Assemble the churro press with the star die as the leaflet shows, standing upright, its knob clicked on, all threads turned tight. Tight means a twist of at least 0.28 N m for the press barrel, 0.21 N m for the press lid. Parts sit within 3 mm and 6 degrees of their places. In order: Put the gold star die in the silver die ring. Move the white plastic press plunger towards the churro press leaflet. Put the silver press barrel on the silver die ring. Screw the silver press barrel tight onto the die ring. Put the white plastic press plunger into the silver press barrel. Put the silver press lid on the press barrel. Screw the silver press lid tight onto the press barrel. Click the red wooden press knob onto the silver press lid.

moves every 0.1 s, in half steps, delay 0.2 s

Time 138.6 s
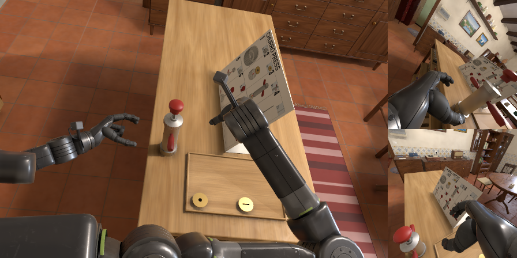C551 R549652385467587537574500567060t515509624i524584626m506584625r490540566l478539559e588635288 L487700400597522504504499400080t515501624i524406625m506406625r490460566l479461559e379685327

hold
L497498500
R496498502
L497500500
L497500500
hold
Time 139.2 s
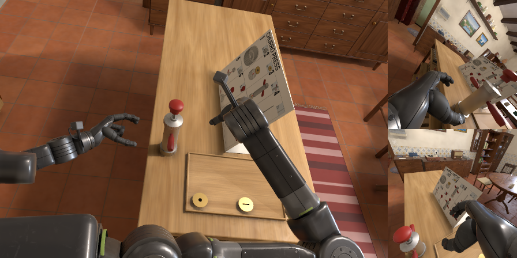C551 R549651385467587537574500567060t515509624i524584626m506584625r490540566l478539559e588635288 L487700400597522503504500400080t515501624i524406625m506406625r490460566l479461559e378685327

R498498499
hold
hold
hold
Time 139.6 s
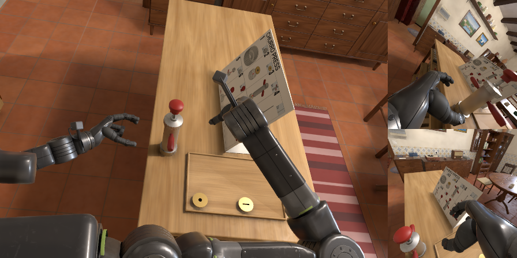C551 R549651385467587537574500567060t515509624i524584626m506584625r490540566l478539559e588635288 L487700400597522503504499400080t515501624i524406625m506406625r490460566l479461559e378685327

hold
hold
hold
hold
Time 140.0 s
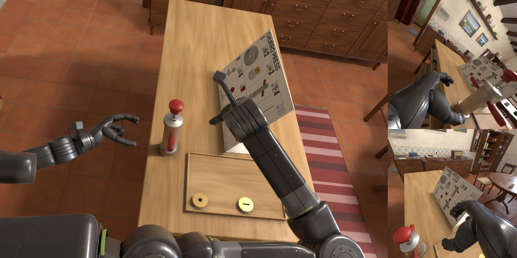C551 R549651385467587537574500567060t515509624i524584626m506584625r490540566l478539559e588635288 L487700400597522503504499400080t515501624i524406625m506406625r490460566l479461559e378685327

done
